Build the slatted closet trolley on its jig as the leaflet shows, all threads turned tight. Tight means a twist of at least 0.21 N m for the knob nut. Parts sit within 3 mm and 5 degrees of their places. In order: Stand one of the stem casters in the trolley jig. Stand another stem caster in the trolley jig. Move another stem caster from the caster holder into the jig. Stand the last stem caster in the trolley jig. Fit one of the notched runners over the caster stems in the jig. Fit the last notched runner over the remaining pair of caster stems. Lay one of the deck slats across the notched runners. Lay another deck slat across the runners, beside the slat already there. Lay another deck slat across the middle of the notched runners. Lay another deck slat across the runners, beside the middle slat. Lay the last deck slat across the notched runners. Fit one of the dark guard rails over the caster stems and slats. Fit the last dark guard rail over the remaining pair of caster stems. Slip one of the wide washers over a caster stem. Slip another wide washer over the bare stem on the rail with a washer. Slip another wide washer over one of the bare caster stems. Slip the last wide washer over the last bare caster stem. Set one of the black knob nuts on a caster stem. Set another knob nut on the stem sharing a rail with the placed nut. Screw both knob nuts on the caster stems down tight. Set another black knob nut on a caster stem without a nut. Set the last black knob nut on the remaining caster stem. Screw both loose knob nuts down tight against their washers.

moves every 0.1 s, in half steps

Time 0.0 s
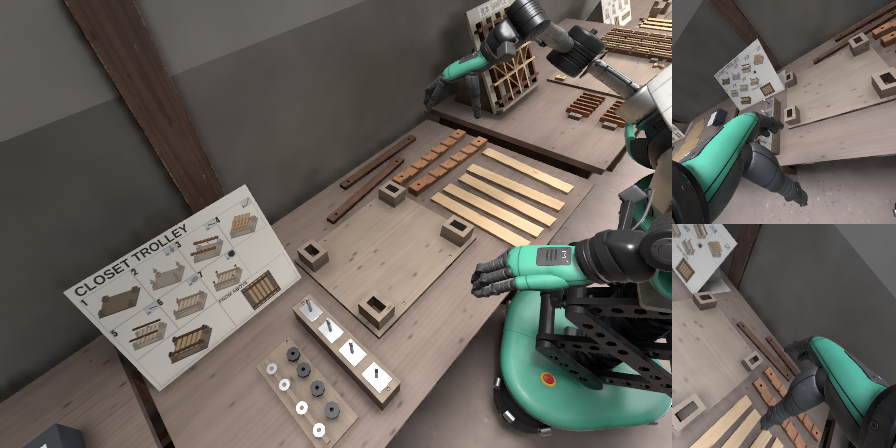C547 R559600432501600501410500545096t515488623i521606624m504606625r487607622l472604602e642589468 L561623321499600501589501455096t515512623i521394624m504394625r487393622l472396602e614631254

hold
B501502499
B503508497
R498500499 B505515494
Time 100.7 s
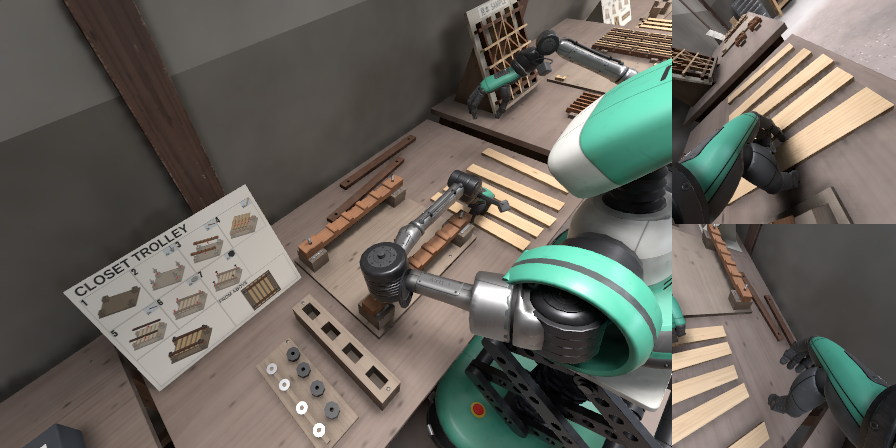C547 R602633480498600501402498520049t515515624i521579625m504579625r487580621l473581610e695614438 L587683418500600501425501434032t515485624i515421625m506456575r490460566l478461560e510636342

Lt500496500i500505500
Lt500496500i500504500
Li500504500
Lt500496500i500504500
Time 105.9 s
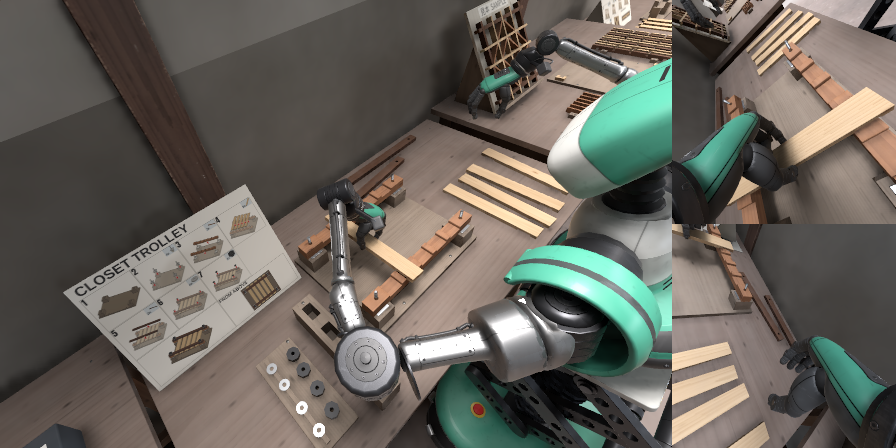C547 R602633480498600501402498520049t515515624i521579625m504579625r487580621l473581610e695614438 L504661384490599492427487432022t515479624i515428625m506455563r490457556l478458551e497624293

L505506503
L507502504
L503502502504500498500
L498506499507500493500
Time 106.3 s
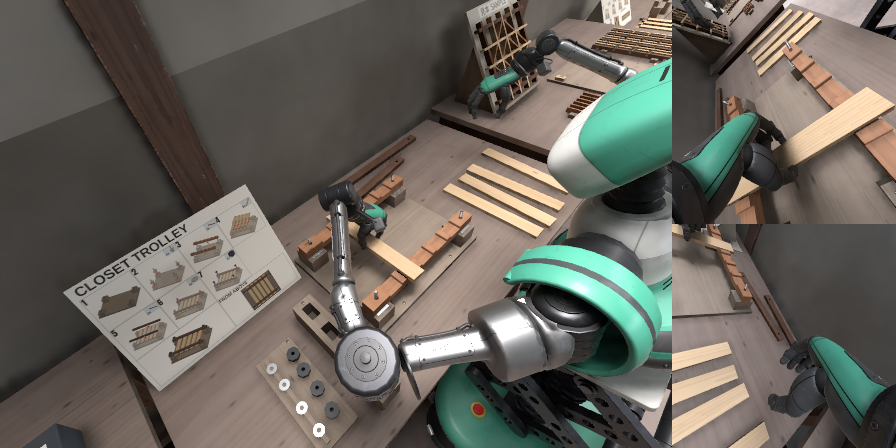C547 R602633480498600501402498520049t515515624i521579625m504579625r487580621l473581610e695614438 L504662385492599494427490432022t515479624i515428625m506455563r490457556l478458551e497624293

L496508495511500486500
L496506495514500485500
L498504496511500490500
L499504497
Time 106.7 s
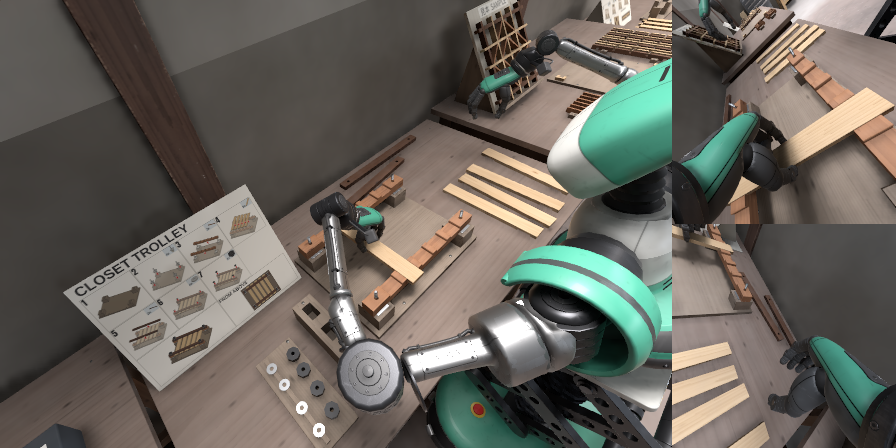C547 R602633480498600501402498520049t515515624i521579625m504579625r487580621l473581610e695614438 L504663385500600502427501432022t515479624i515428625m506455563r490457556l478458551e498626289

L500502500
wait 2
Lt501489498i501512498
Lt500501500i500501500
Li500499500
Lt500501500i500498500
Lt500501500i500498500
Lt500502500i500498500
Lt500504500i500497500
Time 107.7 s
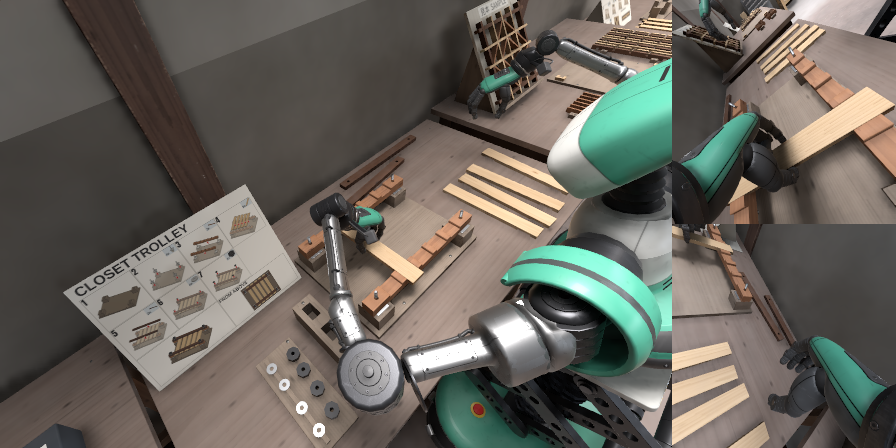C547 R602633480498600501402498520049t515515624i521579625m504579625r487580621l473581610e695614438 L504663385500600501427501432027t515481624i515424625m506455563r490457556l478458551e498626289

Li500498500m500500501r500501501l500500501
Lt500502500m500501505r500502504
Lm500501506r500501503l501502505
Lm500500506r500501507l500501503
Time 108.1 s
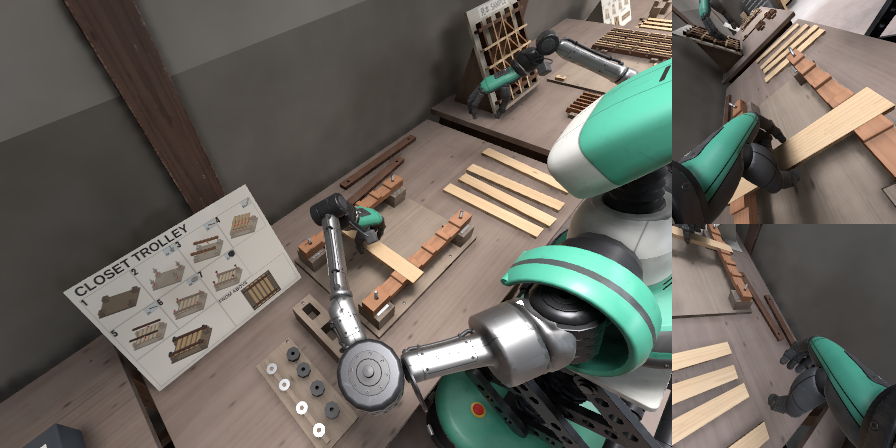C547 R602633480498600501402498520049t515515624i521579625m504579625r487580621l473581610e695614438 L504663385500600501427501432030t515484624i515423625m506456568r490459559l478460554e498626289

Lm500500506r500501505
Lm500500505r500500504l501502503
Lm500501504r500500502l501501504
L501486498m500500502r500500502l501501503
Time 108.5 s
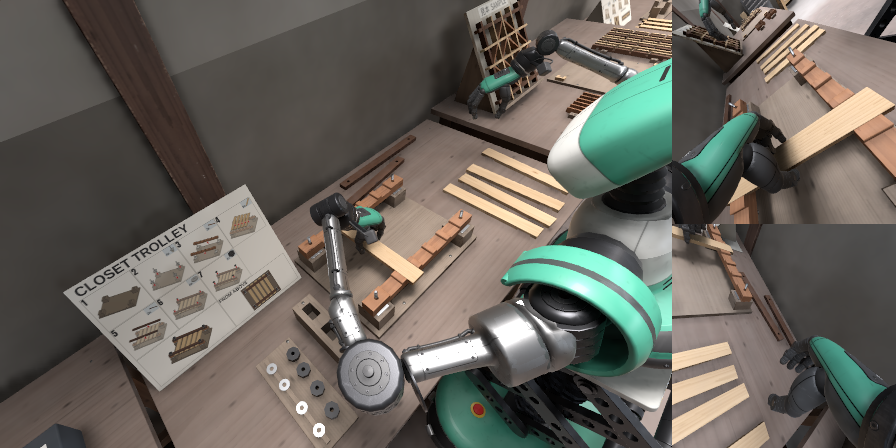C547 R602633480498600501402498520049t515515624i521579625m504579625r487580621l473581610e695614438 L504663385500600501427501432030t515484624i515423625m506457573r490459564l479461558e498626289

L503466499l500500502
L524456510t500503500i500496500
L557462526498502499500r500500501
L589476539e494492536
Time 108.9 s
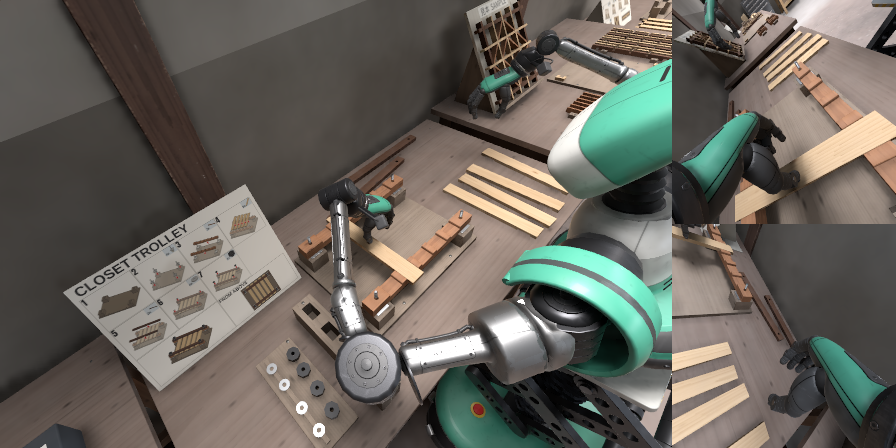C547 R602633480498600501402498520049t515515624i521579625m504579625r487580621l473581610e695614438 L512655388500600501426501432034t515487624i515419625m506456574r490459566l479461559e498625292

L609492549
L618500552
L621504551
L621502551e503500575
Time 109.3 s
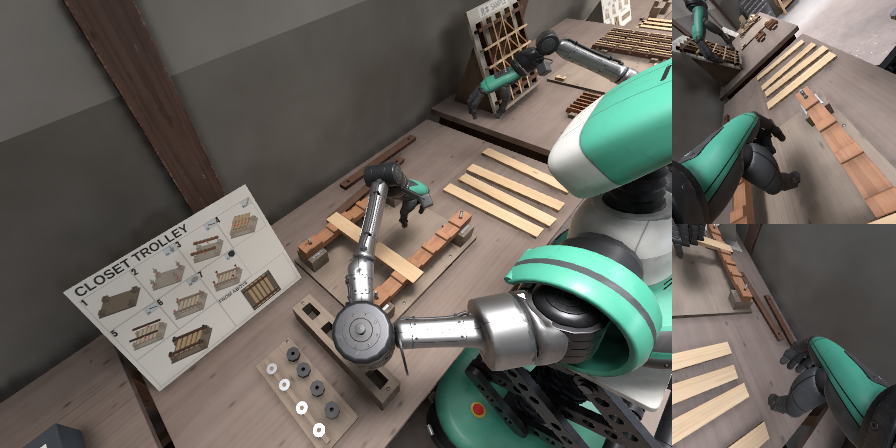C547 R602633480498600501402498520049t515515624i521579625m504579625r487580621l473581610e695614438 L537655400500600500426500433035t515487624i515419625m506456574r490459566l479461559e497625305

L621502551e508496582
L621502551e513496588
L621504551e521498595
L620508553e529498598
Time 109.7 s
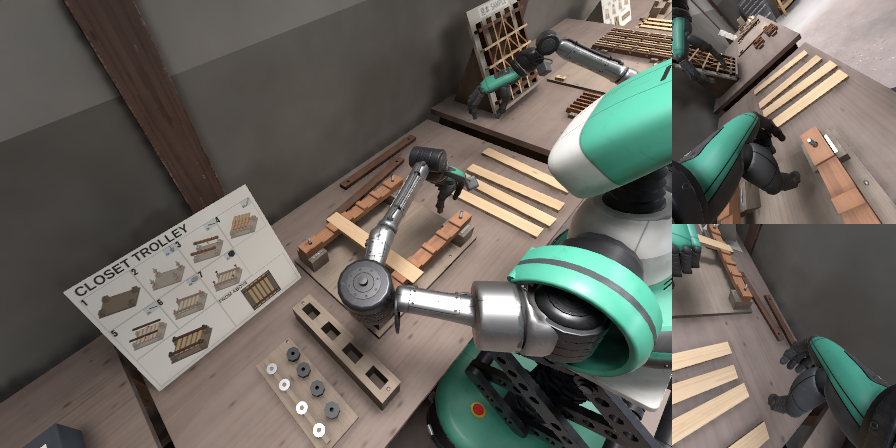C547 R602633480498600501402498520049t515515624i521579625m504579625r487580621l473581610e695614438 L563656411500600500426500433035t515487624i515419625m506456574r490459566l479461559e499624324

L620516553e539500597
L617530551e546504592
L611544548
L602558544
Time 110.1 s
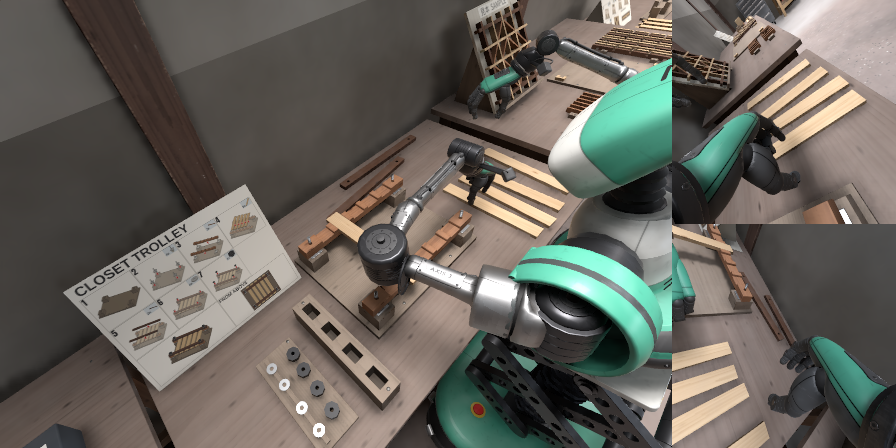C547 R602633480498600501402498520049t515515624i521579625m504579625r487580621l473581610e695614438 L587664422500600500426500433035t515487624i515419625m506456574r490459566l479461559e509625344

L591564540
L569562529
L545552518
L521536511
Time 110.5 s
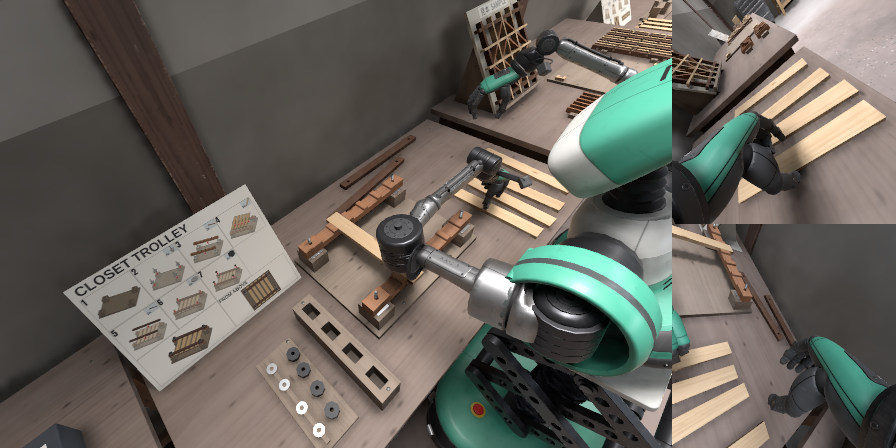C547 R602633480498600501402498520049t515515624i521579625m504579625r487580621l473581610e695614438 L600676428500600500426500433035t515487624i515419625m506456574r490459566l479461559e519630355

L506518506
L500506500
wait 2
L500500500
hold
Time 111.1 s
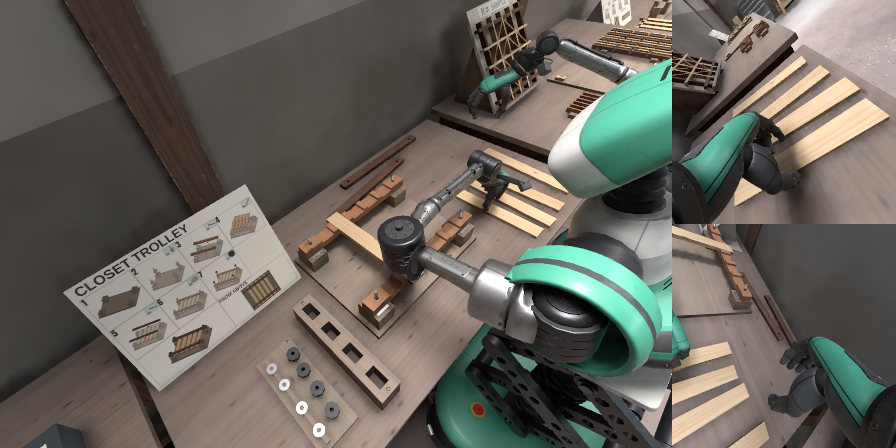C547 R602633480498600501402498520049t515515624i521579625m504579625r487580621l473581610e695614438 L600677428501600500426501433035t515487624i515419625m506456574r490459566l479461559e519632355

hold
L499514502
L498526503e501504498
L498530503
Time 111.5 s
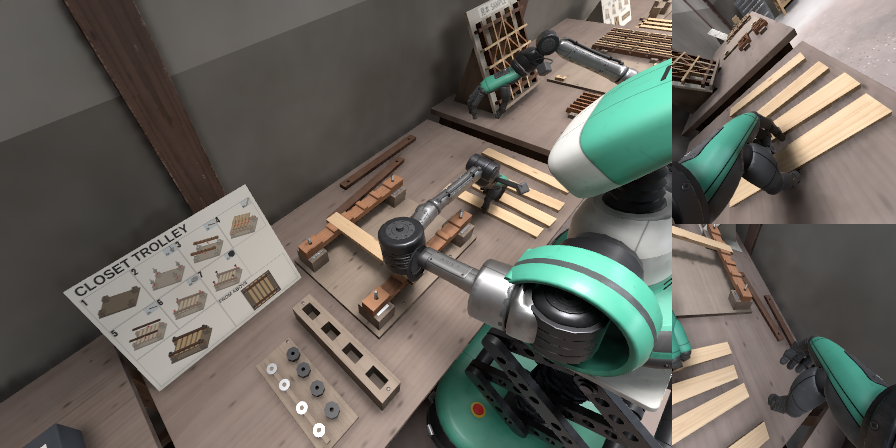C547 R602633480498600501402498520049t515515624i521579625m504579625r487580621l473581610e695614438 L600681429500600500426501433035t515487624i515419625m506456574r490459566l479461559e520633355

L499522502502500501500
L501514498
hold
L498500499
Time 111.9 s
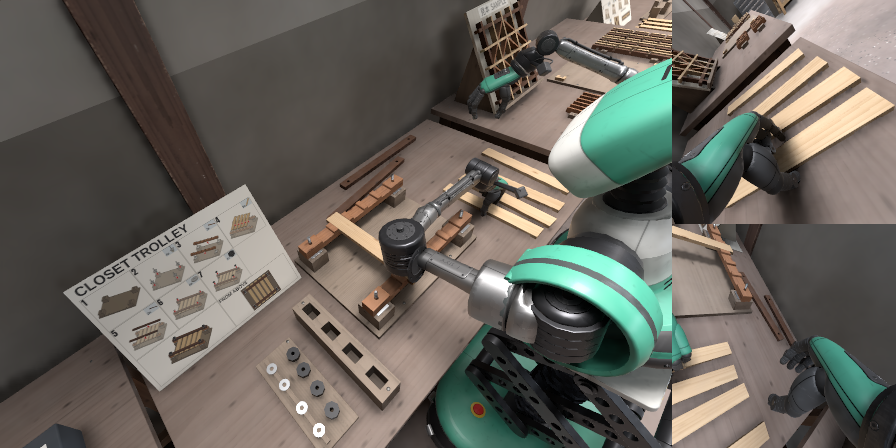C547 R602633480498600501402498520049t515515624i521579625m504579625r487580621l473581610e695614438 L600683429500600501426501433035t515487624i515419625m506456574r490459566l479461559e520634355

Lt500496500i500503500
L500500500t500494500i500505500
hold
Lt500496500i500505500
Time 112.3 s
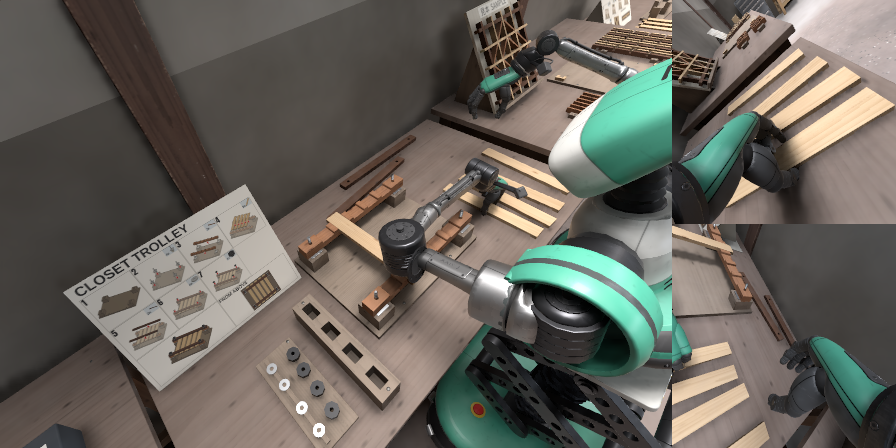C547 R602633480498600501402498520049t515515624i521579625m504579625r487580621l473581610e695614438 L600683429500600501426501433028t515483624i515423626m506456574r490459566l479461559e520634355

Lt500496500i500505500
Li500505500
Lt500496500i500505500
Lt500501500i500506500
Lt500493499i501508499r500500499
Lt501484496i502516496m500500497r500500497l501499498
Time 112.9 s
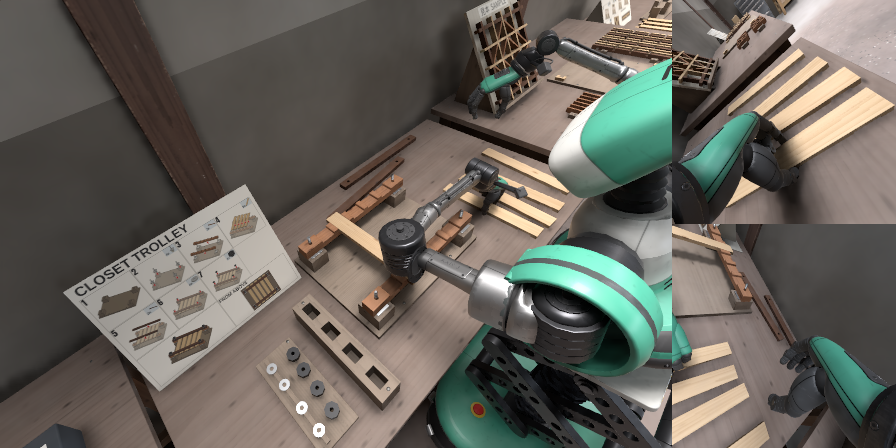C547 R602633480498600501402498520049t515515624i521579625m504579625r487580621l473581610e695614438 L600683429500600501426501433024t515481624i515427626m506456574r490459566l479461559e520634355

Lt502475494i503522494
Lt502477494m500500497r500500497l501500497
Lt502477494i503523493m500500497r500500497l500500497
Lm500500497
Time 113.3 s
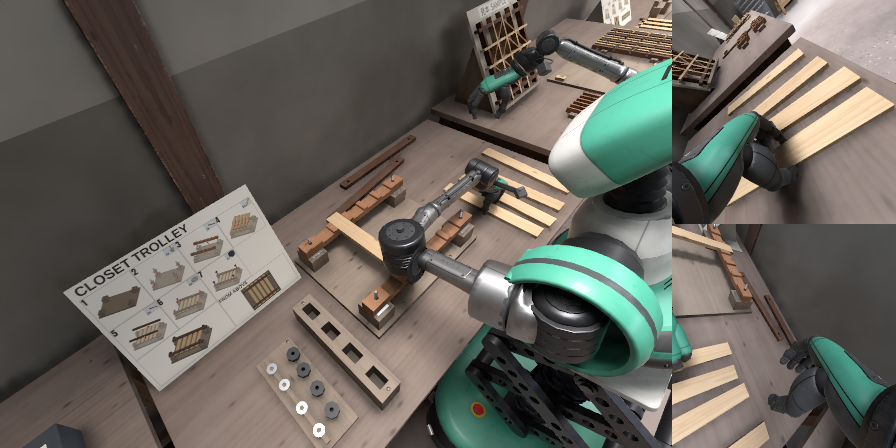C547 R602633480498600501402498520049t515515624i521579625m504579625r487580621l473581610e695614438 L600683429500600501426501433022t515479624i515428625m506456570r490459562l479461556e520634355

Lm500500497r500500497l500500498
Lm500500497r500500497l501499498
hold
L498496499t502477494m500500497r500499497l500499498
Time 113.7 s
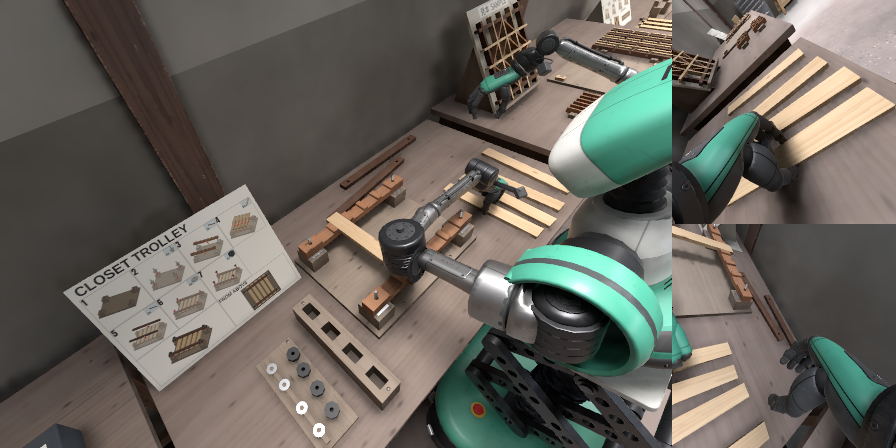C547 R602633480498600501402498520049t515515624i521579625m504579625r487580621l473581610e695614438 L600683429500600501426501433022t515479624i516428625m506456566r490459559l479460553e520634355

L497478498
L489456495m500500497l500499498
L469438485499500502500
L448430475m500499498r499499499l500499499
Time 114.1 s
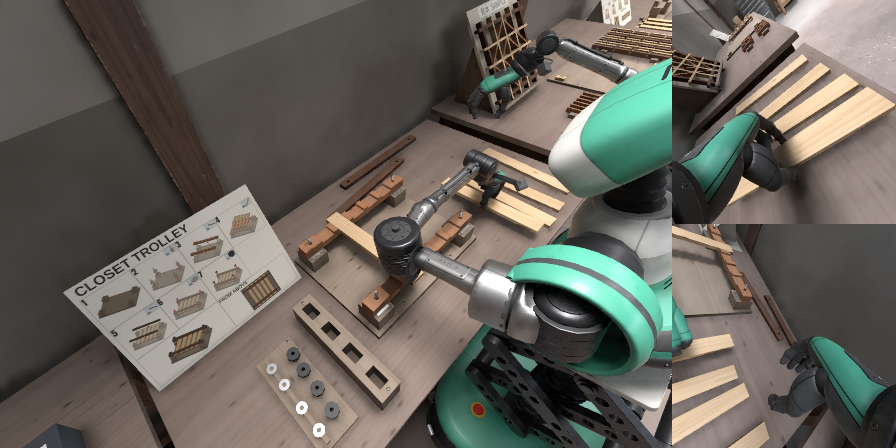C547 R602633480498600501402498520049t515515624i521579625m504579625r487580621l473581610e695614438 L595674427500600501426500433022t515479624i516428625m506456563r490459557l479459551e517630353

L433428468497500501500
L426430464496500502500
L423432462e455464447
L421432460496500502500
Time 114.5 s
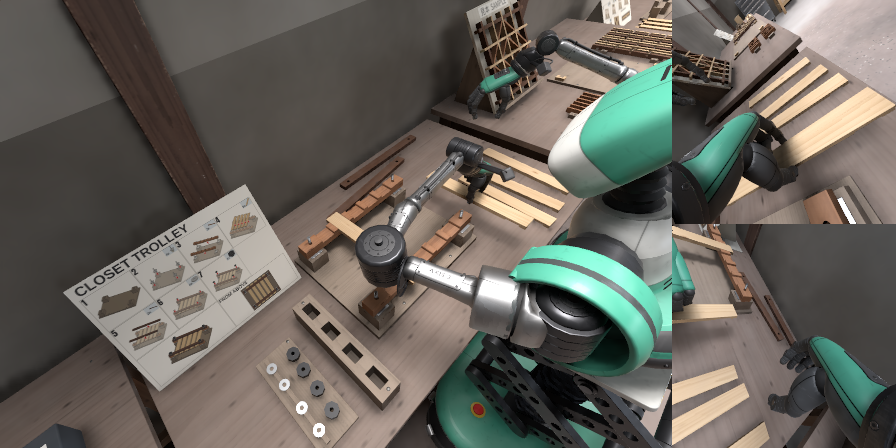C547 R602633480498600501402498520049t515515624i521579625m504579625r487580621l473581610e695614438 L582661420499600500426499432023t515479624i516428625m506455562r490458556l478458551e508624343

L418436461496500502500
L417444460496500502500
L410464456496500502500
L405482453495500504500e472494424
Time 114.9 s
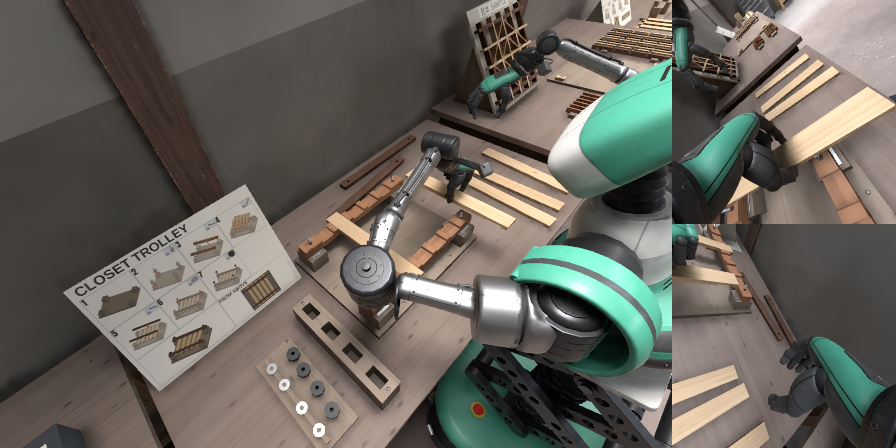C547 R602633480498600501402498520049t515515624i521579625m504579625r487580621l473581610e695614438 L564650411497600498427497432023t515479624i516428625m506455562r490458556l478458551e501620329

L403494452e477496422
L402500453497500505500
L400504452495500504500
L401506451
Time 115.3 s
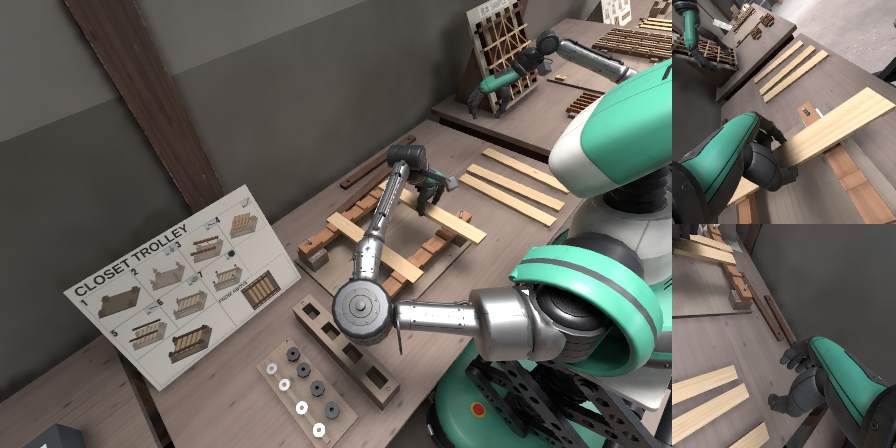C547 R602633480498600501402498520049t515515624i521579625m504579625r487580621l473581610e695614438 L541650399494600496427493432023t515479624i516428625m506455562r490458556l478458551e497621312

L403506452496500502500
L403506452495500504500
L402506453e501494442
L402506453498500503500
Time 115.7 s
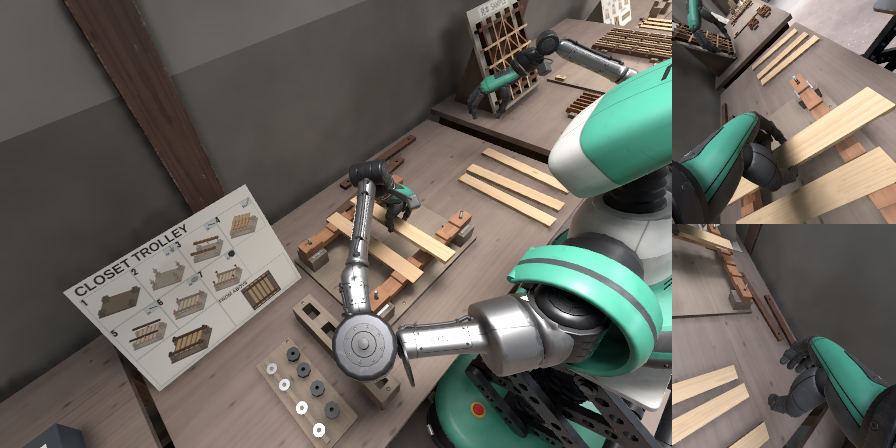C547 R602633480498600501402498520049t515515624i521579625m504579625r487580621l473581610e695614438 L520651388493600494427491432023t515479624i516428625m506455562r490458556l478458551e497621298

L403506452497500505500
L403506452495500504500
L406508454
L413510458498500503500
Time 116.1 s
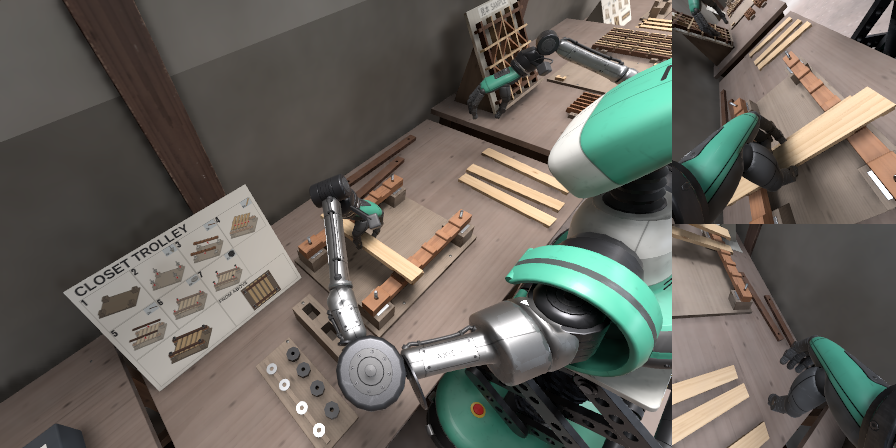C547 R602633480498600501402498520049t515515624i521579625m504579625r487580621l473581610e695614438 L499653378491599493427488432023t515479624i516428625m506455562r490458556l478458551e498621289

L439522469498500503500
L467530482
R500500500 L487524494
L496510500
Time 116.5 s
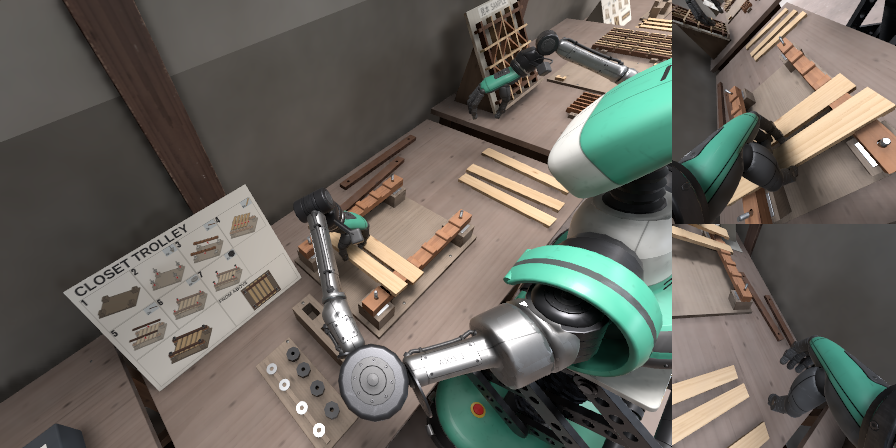C547 R602633480498600501402498520049t515515624i521579625m504579625r487580621l473581610e695614438 L492658374490599492427487433023t515479624i516428625m506455562r490458556l478458551e499622286

L500502500499500502500
hold
hold
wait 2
L503502499
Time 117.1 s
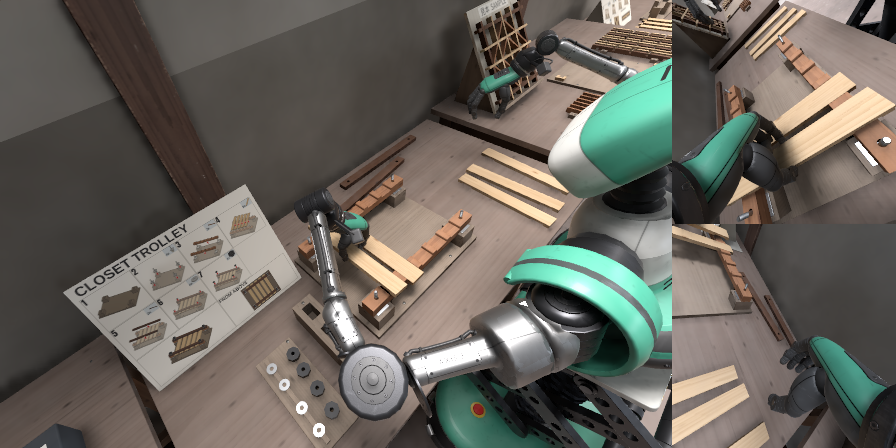C547 R602633480498600501402498520049t515515624i521579625m504579625r487580621l473581610e695614438 L492658374489599491427486433023t515479624i516428625m506455562r490458556l478458551e499622286

L503506499
L502510501502500501500
L502510501e500496496
L500508500
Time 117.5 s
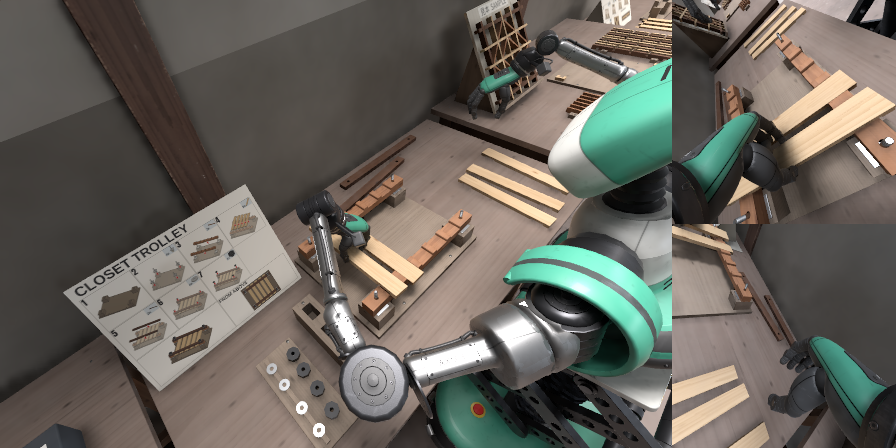C547 R602633480498600501402498520049t515515624i521579625m504579625r487580621l473581610e695614438 L493660375488599492428486432023t515479624i516428625m506455562r490458556l478458551e499622285

L500508500
L502508501
L505504503t503476494i502522494r500499499
L507502504501500498500
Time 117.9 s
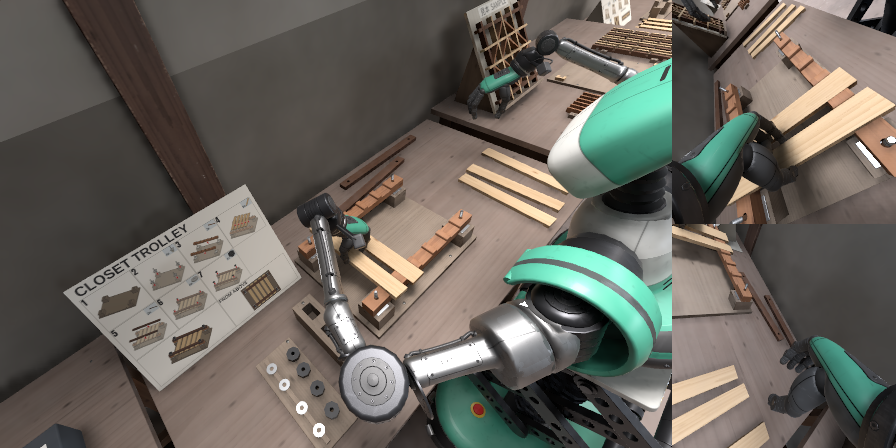C547 R602633480498600501402498520049t515515624i521579625m504579625r487580621l473581610e695614438 L493661375488599492428486432023t515479624i515428625m506455562r490458556l478458551e499622285

L503504502503500495500
L499506497508500491500
L496508495514500485500
L496506495514500485500
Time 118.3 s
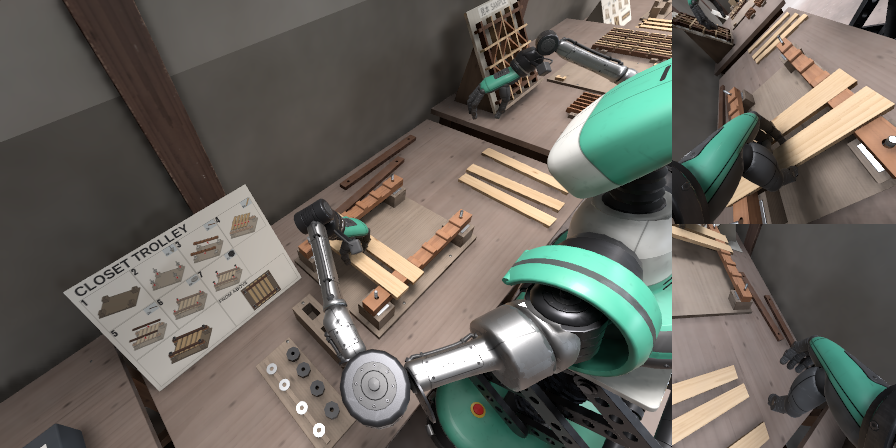C547 R602633480498600501402498520049t515515624i521579625m504579625r487580621l473581610e695614438 L493663375495600498427495432023t515479624i515428625m506455562r490457556l478458551e499623283

L498504496508500491500
L498502499
hold
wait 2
Rt500498501i500503501m500498499r501499500
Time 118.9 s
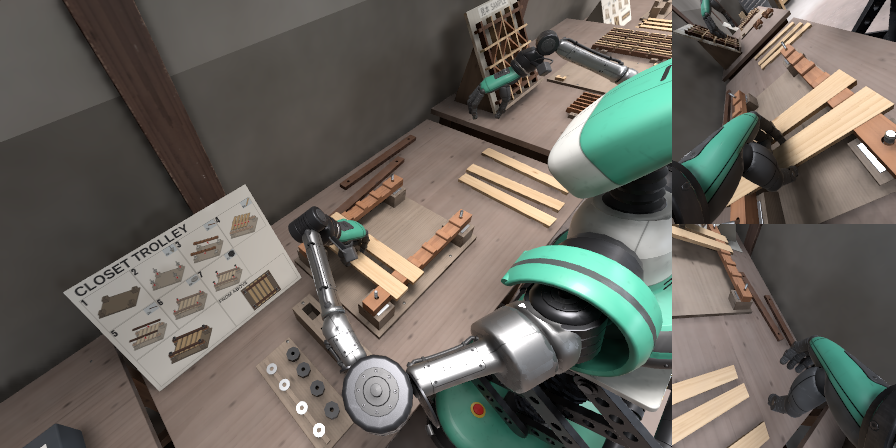C547 R602633480498600501402498520049t515515624i521579625m504579625r487580621l473581610e695614438 L493663375499600502426500432023t515479624i515428625m506455562r490457556l478458551e500624282

Rt500491501i499511501m500484491r501489497l500496500
Rt500482500i496519500m501471475r501470483l503478495
Rt500477498i495520498m502469458r502463462l506459475
Rt500481497i496516497m502480463r502472452l506463457
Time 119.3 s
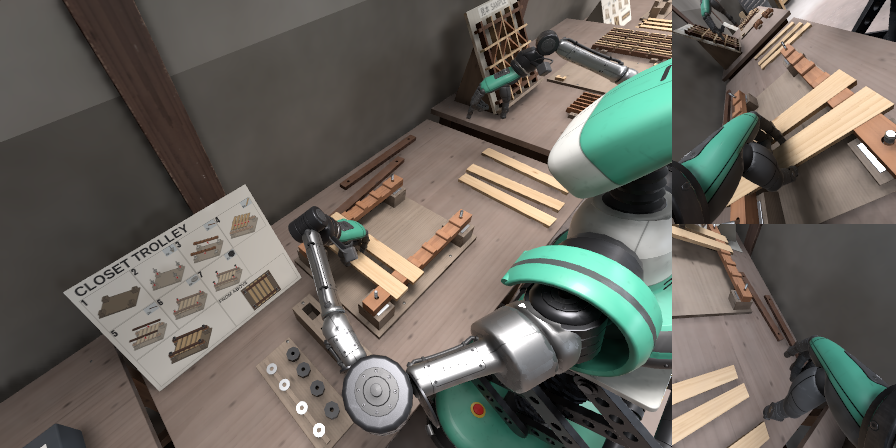C547 R602633480498600501402498520060t515499625i518598626m505551601r488551604l476558604e695614438 L493663375499600502426500432023t515479624i515428625m506455562r490457556l478458551e500624282

Rt500489498r502489463l502480458
Rm500497492l501497474
Rm500500495l500501493
Rm500501496r500500498l501500498
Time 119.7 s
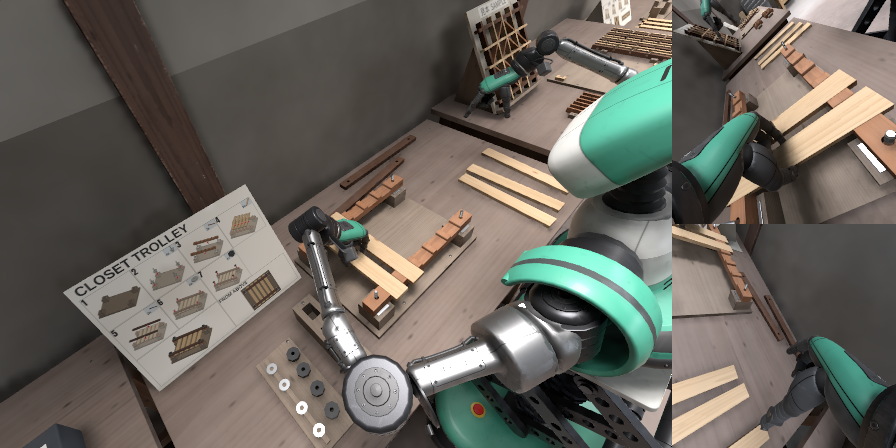C547 R602633480498600501402498520072t515488623i516606624m506543576r490540567l479539562e695614438 L493663375499600502426500432023t515479624i515428625m506455562r490457556l478458551e500624282

Rl500500498
hold
hold
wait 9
R505514484500490500500t500503501i499491502 Lt501483496i502516496
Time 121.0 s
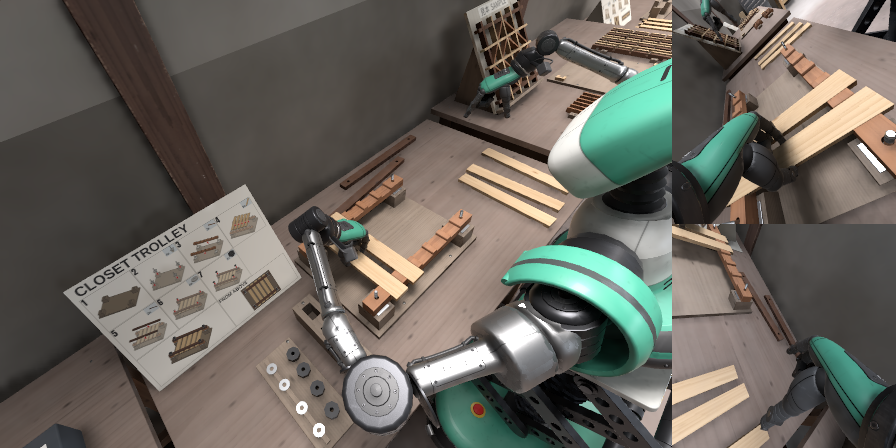C547 R602633480498600501402498520072t515488623i516606624m506544575r490540566l478539560e695614438 L493663375499600502426500432023t515479624i515428625m506455562r490457556l478458551e500624282

R509534466500478500500t500509502i499485502 Lt500495499i500505499
R514554447500468500500t500511501i499483501 Lt500501500i500499500
R518568433500458500500t500511501i500488500 Lt500502500i500499500
R523580420500450500500t500510500i500490500 Lt500502500i500499500
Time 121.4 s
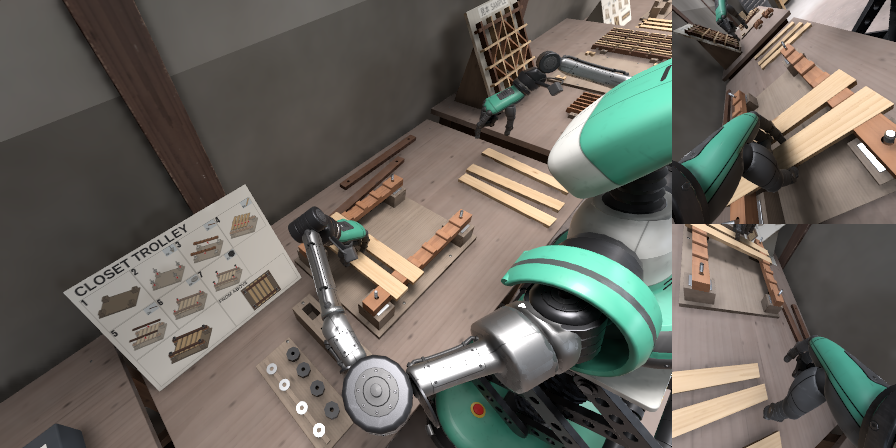C547 R604644470498600501400498498052t515499625i515588625m506544575r490540566l478539560e700615433 L493663375499600502426500432025t515481624i514426625m506455562r490457556l478458551e500624282

R525586414500446500500t500510500i500495500 L498496499t500502500i500498500
R525590410500444500500t500510500i500495500 L499476497500498500500t500504500i500496500
R525590410499444502500t500501500m500500499 L498454496500494500500
R524584416497448501500t500507500i501489499m500500497r500500498l501501498 L487438490500478500500m500500501r500500501l500500501
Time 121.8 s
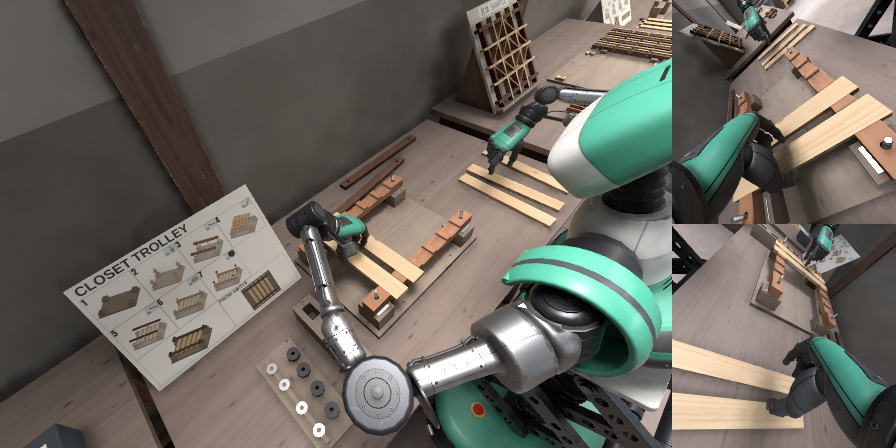C547 R610665450498600502411499454039t515508625i515581625m506544574r490540566l478539560e706615427 L493657374499600501429500429031t515484624i514422625m506455562r490457556l478458551e500623282

R521576428498454499500t500502500i500499500m500499500r500500499l501501500 L473430479500460500500t500501500m500501505r500502504l501502503
R515560448500468500500i500502500 L462432470500446500500i501500500m500501506r500501504l501502505
R509544470500480500500i500503500m500500501r500500501 L457438464500436500500m500500506r500502506l500501503
R504526486t500501499i500502500 L455444463501432498500t500499500m500500506r500501505l500500502
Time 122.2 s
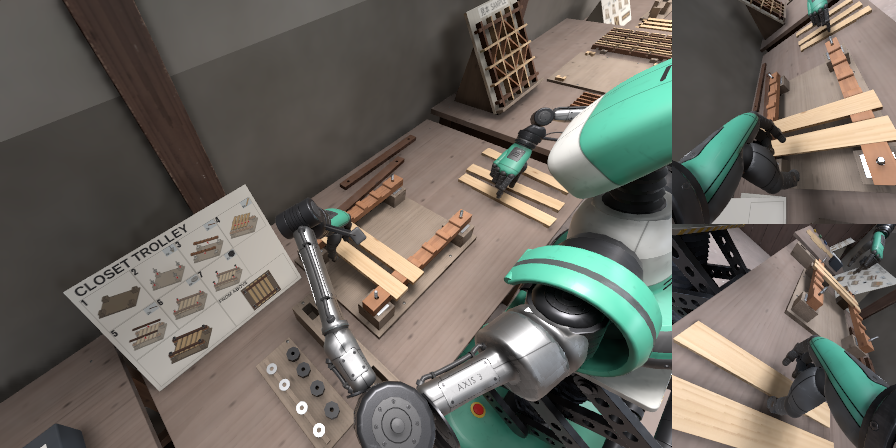C547 R613677440498600502423499436035t515511625i515580625m506543574r490540566l479539560e707615426 L484643367499600501464501407031t515485624i515422625m506456569r490459561l478460555e503619273

R500512496i500501500 L454446464501434498500m500500506r500500504l500500502
L457452466500440500500r500500502
L464460471500446500500r500500502l500500502
L473472479500458500500l500500502
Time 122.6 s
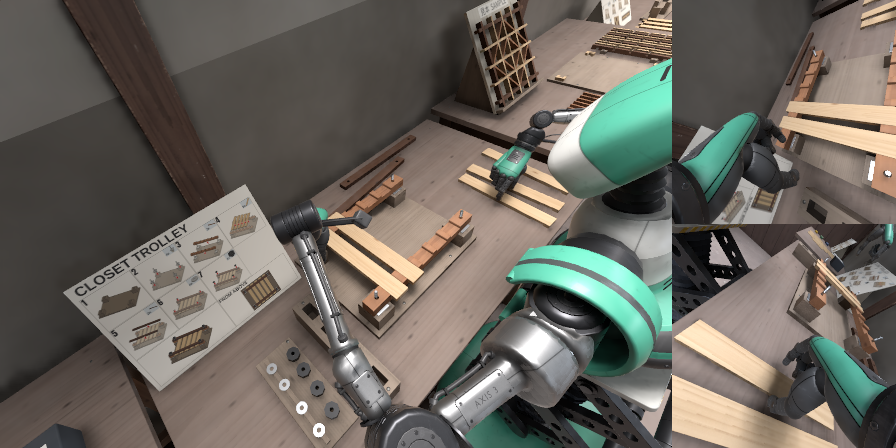C547 R613678440498600501423499436035t515512624i515581625m506544574r490540566l479539560e706615427 L476634360500600502506502400030t515484624i515422625m506456574r490460565l478460557e507616265

R500500500 L481484486500472500500r500500502
L491494492500486500500
hold
Ll501501501
hold
R500502500
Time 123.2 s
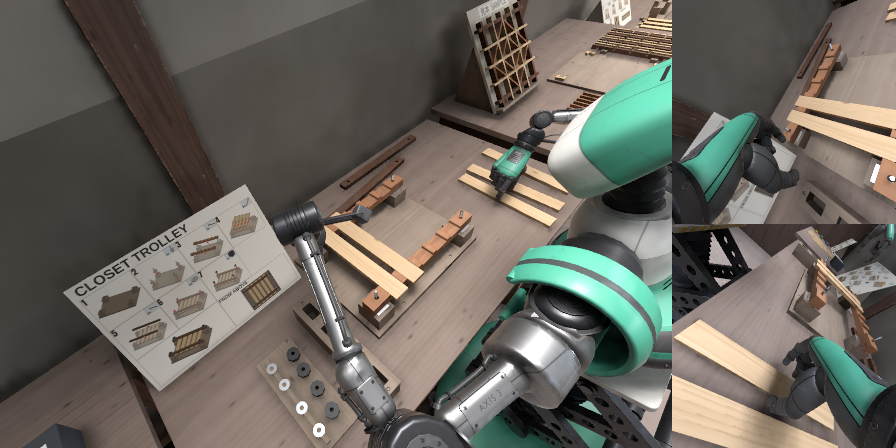C547 R613678440498600501423499437035t515512624i515581625m506544574r490540566l479539560e706615427 L474633359500600502515502401030t515484624i515422625m506456574r490460566l479461559e509615263

R500512500
R503522499
R503522499
R501518498
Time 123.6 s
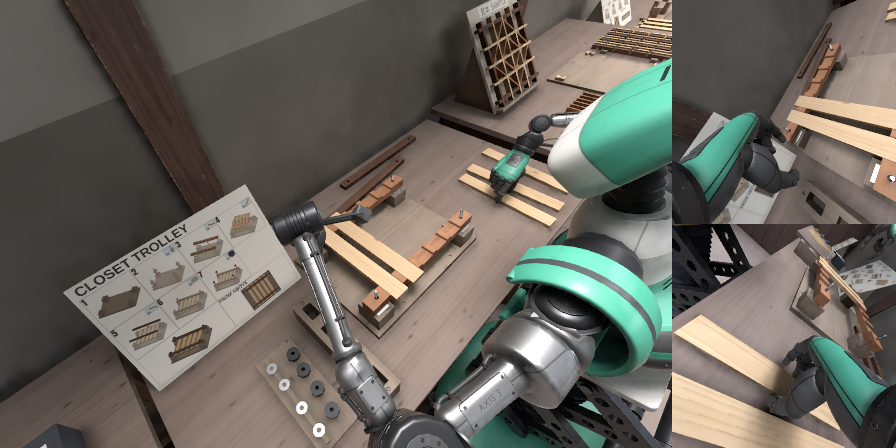C547 R613682440498600501423499437035t515512624i515581625m506544574r490540566l479539560e706616427 L474633359500600502515502401030t515484624i515422625m506456574r490460566l479461560e509615263

R499512497
hold
hold
Rt500503500i500497500
Rt500505500i500495500
